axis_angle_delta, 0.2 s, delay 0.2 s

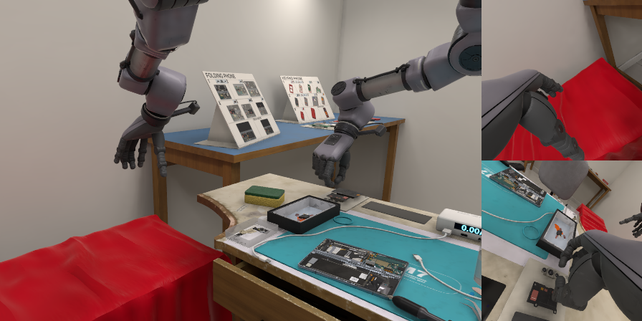R 305 -422 809, 0 0 -100, 16 99 0, 6, tips 16 31 109, 22 62 110, 5 43 74, -11 40 66, -27 38 60. L 619 -70 864, 0 0 -100, -100 0 0, 96, tips 15 12 123, 26 -105 124, 5 -106 125, -16 -106 122, -40 -102 103. Base. Camera -87 378 1077, 65 -72 -23, -74 -67 2

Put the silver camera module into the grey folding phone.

right position: -0.1 0.5 -1.7; gripper: 0.6; thumb: 0.0 0.0 0.0; index: 0.0 -0.1 0.0; middle: 0.0 0.0 0.0; ring: 0.0 0.0 0.1; little: 0.0 -0.1 -0.1
left position: 0.0 0.0 -0.1
